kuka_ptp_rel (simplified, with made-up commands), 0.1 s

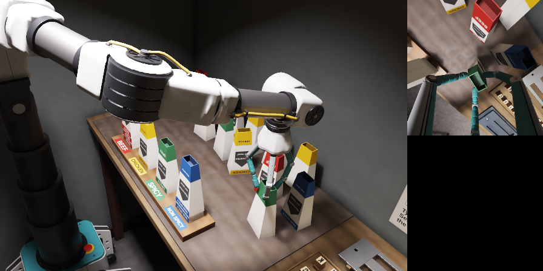R joints 71 74 -88 68 -89 73 -113, 494 -570 963, 0 0 -100, 29 -96 0, 42, tips 0 -27 200, 24 14 200, -23 13 200. Torso joints 516. Base. Camera -37 -1039 1616, 46 67 -58, 84 -55 3

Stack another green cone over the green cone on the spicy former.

PTP_REL {A1 -0.02, A2 -0.04, A3 0.01, A4 -0.08, A5 0.02, A6 0.00, A7 -0.05}
GRIP(21.8)
SET_thumb({thumb_x 0.0, thumb_y 5.2, thumb_z 0.0})
SET_index({index_x -5.9, index_y -3.5, index_z 0.0})
SET_middle({middle_x 5.9, middle_y -4.0, middle_z 0.0})
